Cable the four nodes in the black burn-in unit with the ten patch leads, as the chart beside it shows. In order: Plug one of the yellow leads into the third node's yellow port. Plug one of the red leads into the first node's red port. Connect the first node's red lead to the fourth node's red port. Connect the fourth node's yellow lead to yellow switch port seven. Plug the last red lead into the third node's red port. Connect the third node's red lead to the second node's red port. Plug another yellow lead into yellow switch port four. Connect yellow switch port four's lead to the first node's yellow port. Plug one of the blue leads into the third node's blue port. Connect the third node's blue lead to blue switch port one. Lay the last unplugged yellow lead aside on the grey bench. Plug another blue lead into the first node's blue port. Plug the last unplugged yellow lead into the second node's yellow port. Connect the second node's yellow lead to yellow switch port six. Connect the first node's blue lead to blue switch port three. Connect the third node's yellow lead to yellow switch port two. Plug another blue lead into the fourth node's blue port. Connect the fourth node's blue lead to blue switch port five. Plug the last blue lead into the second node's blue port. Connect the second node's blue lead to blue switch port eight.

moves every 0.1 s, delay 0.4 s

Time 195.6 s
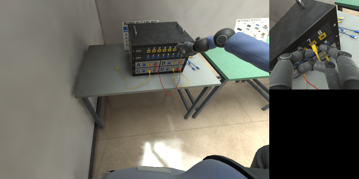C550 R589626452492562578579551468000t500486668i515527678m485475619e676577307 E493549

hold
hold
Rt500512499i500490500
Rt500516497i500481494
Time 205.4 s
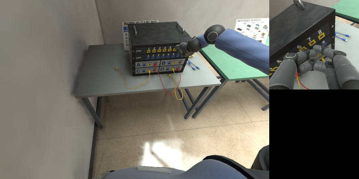C550 R588627451506563577583540461000t500499666i515506671m485475619e670579316 E493549

Rt500488502i500514507
Rt500488501
Rt500487501i500515506
Rt500487501
Rt500486502
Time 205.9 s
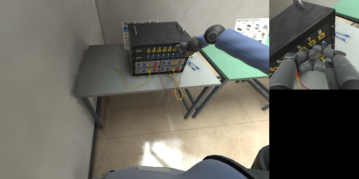C550 R588627451506563577583540461000t500497666i515505671m485475619e670579316 E493549

Rt500489502
hold
hold
hold
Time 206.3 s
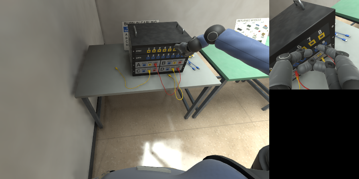C550 R588627451506563577583540461000t500481668i515520678m485475619e670579316 E493549

R502502490
R505507480500499500500
R508516472500495499500
R507524470500489499500
R504527478500484498500
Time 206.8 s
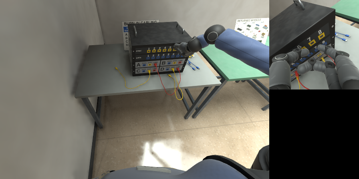C550 R588627451506563577583540461003t500472669i515520678m485475619e670579316 E493549

R501526489500481498500
R498525497500481498500
R498525499500480498500
R498524499500480498500
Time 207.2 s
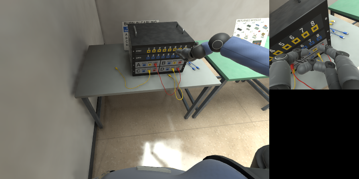C550 R591632443503563577585539464003t500472670i515520678m485475619e677578305 E493549

R498527499500481498500
R497534500500483498500
R497541502500486498500
R497538503501491499500
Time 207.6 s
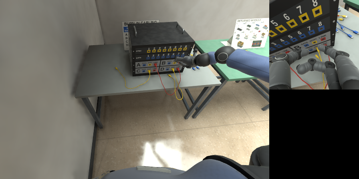C550 R590645439483564575593536491003t500472670i515521678m485475619e682577296 E493549

R497527502
R497513500
hold
R499498499
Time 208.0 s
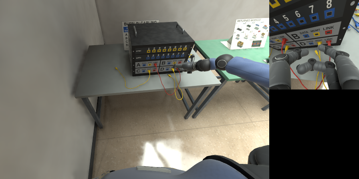C549 R589660440467565569594532514003t500472670i515521678m485475619e681580295 E493549

hold
hold
hold
hold
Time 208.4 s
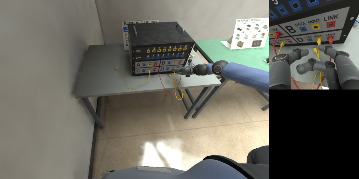C550 R589668440465564568593532517003t500472670i515521678m485475619e680583295 E493549

R499498500
hold
hold
hold
R500506498
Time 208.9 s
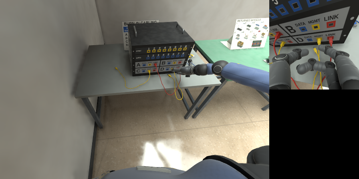C550 R589668440465564568593532517003t500472670i515521678m485475619e680583295 E493549

R500514498
R499519499499499500500
R499519500e496506505
R499520499
R497519499
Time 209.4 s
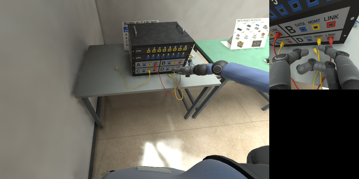C550 R589668441465564568593532517003t500472670i515521678m485475619e680584296 E493549

R495519501
R494516504
R491510508
R490504511
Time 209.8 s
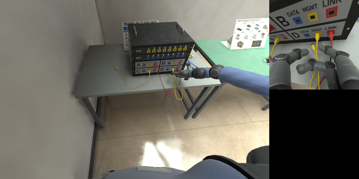C550 R589678441465565567593533517003t500472670i515521678m485475619e679587297 E493549

R489501512
R490501510
R494504506
R497505502
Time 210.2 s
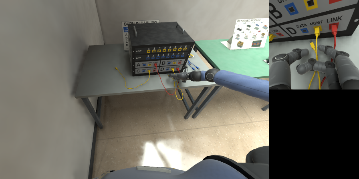C550 R586686443465565567593533517003t500472670i515521678m485475619e676591300 E493549

R498503500
hold
hold
hold
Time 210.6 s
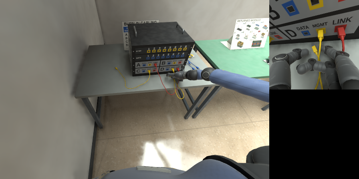C550 R583687447465565567593533517003t500472670i515521678m485475619e673595304 E493549

R499500499
R499502499
hold
hold
hold
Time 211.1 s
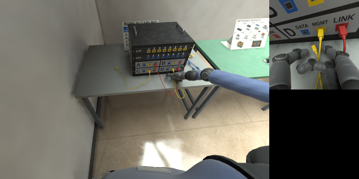C550 R583688448465565567593532517003t500472670i515521678m485475619e672595304 E493549

R500500499
R499502499
hold
hold
Ri500501501
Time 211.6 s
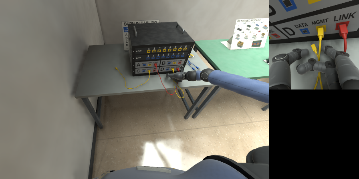C550 R583689447465565567593532517003t500472670i515521678m485475619e672596304 E493549

hold
Rt500513499
Rt500517498i500499500
Rt500518498i500482493
R499500499t500518496
Rt500518494
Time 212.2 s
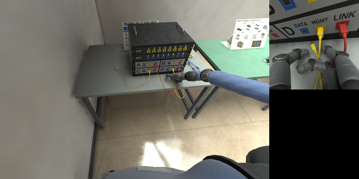C550 R583690448465565567593532517003t500472670i515520678m485475619e672596305 E493549

Rt500522489i500488494
Rt500522489
Rt500522489i500485494
Rt500522488
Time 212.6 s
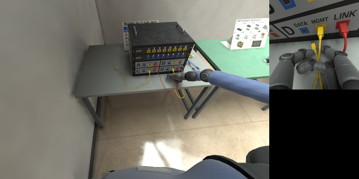C550 R583690448465565567593532517000t500488669i515513676m485475619e672596305 E493549

Rt500522488
hold
hold
hold
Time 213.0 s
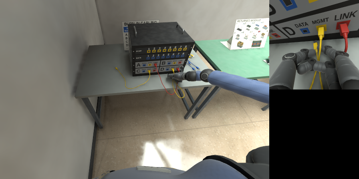C549 R582690448465565567593533517000t500494670i515518677m485475619e672596305 E493549

Rt500489505i500501501
Rt500483505i500502502
Rt500488500i500503502
Rt500488500i500502501
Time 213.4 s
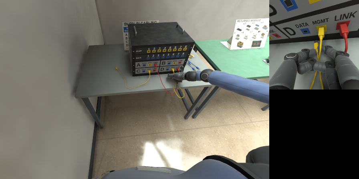C549 R582689448465565568593533517000t500496671i515520677m485475619e672596305 E493549

Rt500489499
Rt500489499i500502500
Rt500487500i500503500
hold
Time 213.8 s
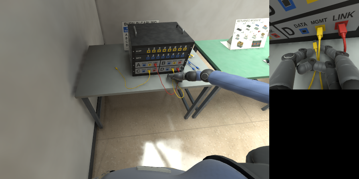C549 R583690448465565568593533517000t500484674i515520678m485475619e672596305 E493549

hold
R499497500500503500500
R498494501500506501500i500502501
R497493502500509501500i500501502
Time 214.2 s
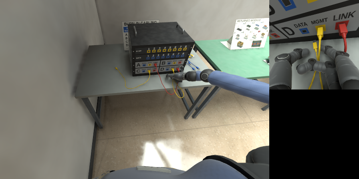C550 R583690448465565568593532517004t500472672i515520678m485475619e672596305 E493549

R497496502500511500500t500503498i500499500
R497498502500512500500t500504498
R498499503500511500500t500505497i500498499
R497501502500509500500
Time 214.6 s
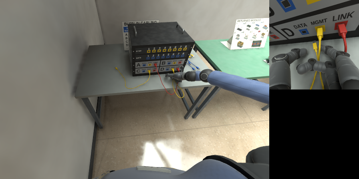C550 R583689448468565569594533513010t500467673i515522678m485475619e672596304 E493549

R497503501500506500500
R499502500t500501499
hold
hold
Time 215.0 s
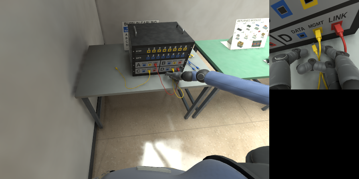C550 R582689450479565573594533498006t500470671i515521678m485475619e670599306 E493549

hold
R499500499i500502500
R499501499i500502501
Ri500503501
Ri500504502
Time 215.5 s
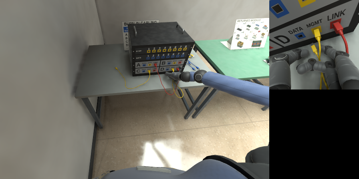C550 R582690450483565574594533493003t500472669i515520678m485475619e669600307 E493549

hold
Ri500505503
R499501499500500500500t500512500i500503502
Rt500517499i500500501
Rt500517498i500482492
Rt500517497
Rt500518494i500485493
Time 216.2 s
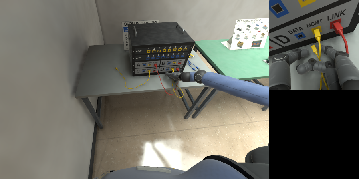C549 R582690450483565574594533493002t500473669i515520678m485475619e669601307 E493549

Rt500521490i500486494
Rt500519490i500484493
R500500499t500516491i500481493
Ri500480492
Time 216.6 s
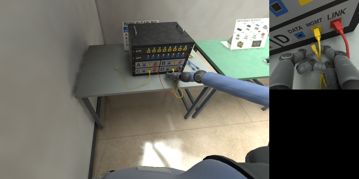C550 R582690450483565574594533493000t500489669i515515676m485475619e669601307 E493549

hold
hold
R496496496500502500500
R492493493500505499500
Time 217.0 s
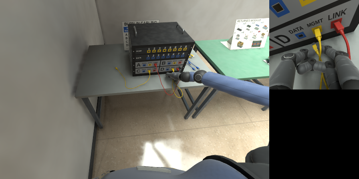C550 R582690450483565574594533493000t500492669i515519677m485475619e669601307 E493549

R486494494501509499500
R482496496501513500500
R478498496500515500500
R480498497500515499500
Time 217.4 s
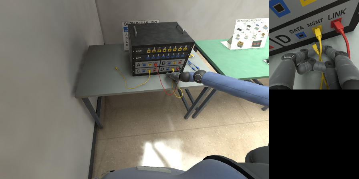C550 R581689449484565574594533491000t500493669i515519677m485475619e669601307 E493549

R481500497500512499500
R485503497500509499500
R491502498
R495500498501502500500
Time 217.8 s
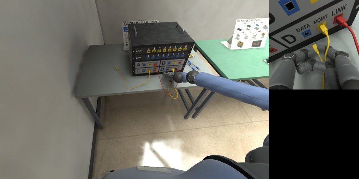C550 R574689448498565576591533474000t500493669i515519677m485475619e664605311 E493549

hold
hold
Rt500495499i500505500
Rt500488501i500511500
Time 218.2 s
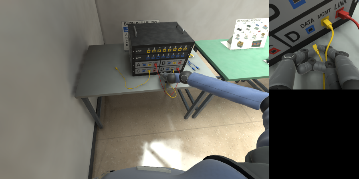C550 R570690447507565576588532465000t500493669i515519677m485475619e659611315 E493549

Rt500489500i500511500
Rt500489499i500513500
Rt500487500i500511501
Rt500489501i500507503
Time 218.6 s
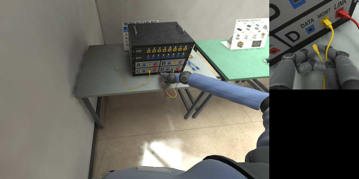C550 R570690447507565576588532464000t500492668i515521677m485475619e658611315 E493549

Rt500493502i500499503
Ri500492502
Ri500491502
Ri500491501
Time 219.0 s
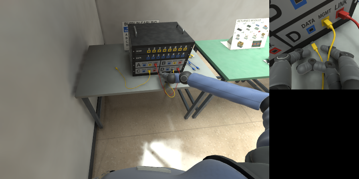C550 R570689447507564576588533465004t500476669i515529676m485475619e659611316 E493549

hold
Ri500499499
Ri500505498
R499495499i500508498
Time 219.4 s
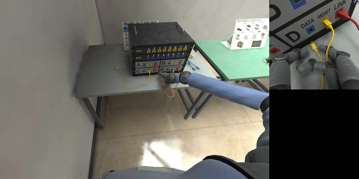C550 R570690447507564576588532464005t500471670i515522679m485475619e658611316 E493549

R500486498i500508498
R505480496i500506500
R516483495t500501500i500500501
R525489495t500501499i500498501
R529495495i500497501
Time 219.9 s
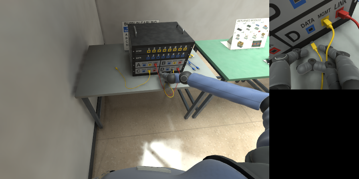C550 R570689447507565576588532464006t500471670i515523677m485475619e658611315 E493549

R528494496
R524487496
R516479495i500499500
R508471496
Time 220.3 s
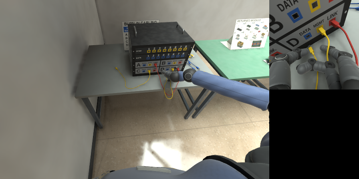C550 R576684445507565576588533464007t500472670i515527678m485475619e663607312 E493549

R497470497
R486475499
R476483500
R471491502
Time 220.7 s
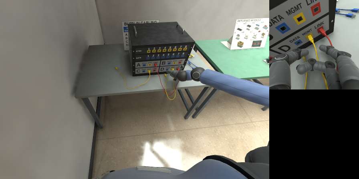C550 R586679444507564576588533464006t500472669i515525678m485475619e669600307 E493549

R470496502
R472498502
R478499501
R489498500
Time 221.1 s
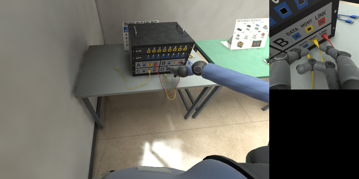C550 R582669444507564576588533465005t500472669i515525678m485475619e668599310 E493549

hold
hold
hold
Ri500496500
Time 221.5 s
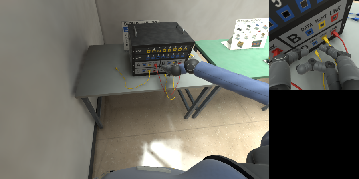C550 R571669445507565576588533464005t500472669i515525678m485475619e662604316 E493549

hold
hold
hold
Ri500499500
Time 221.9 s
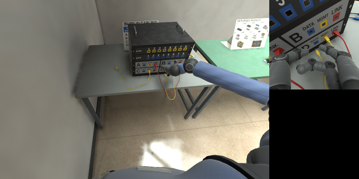C550 R570668445507565576588533464005t500472669i515525678m485475619e661604316 E493549

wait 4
R499506501500499500500
R500514503500498500500
R500519504500497500500
R500519505500497500500
R500519505500497500500
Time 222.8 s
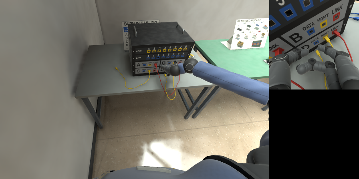C550 R570669445507565576588533464003t500472669i515521678m485475619e661604316 E493549

R500520504501497500500
R500519503501497500500
R500518502
R499514501500499500500
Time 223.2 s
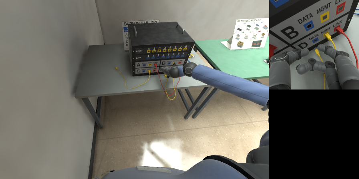C550 R570676447504565576589532467003t500472669i515521678m485475619e661605316 E493549

R499510499
R499505498
hold
hold
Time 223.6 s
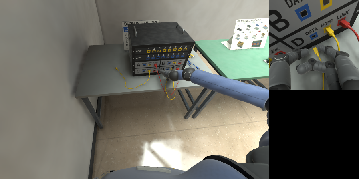C550 R571685449502565576590532470003t500472669i515521678m485475619e661608315 E493549

hold
R499500499
R499502499
hold
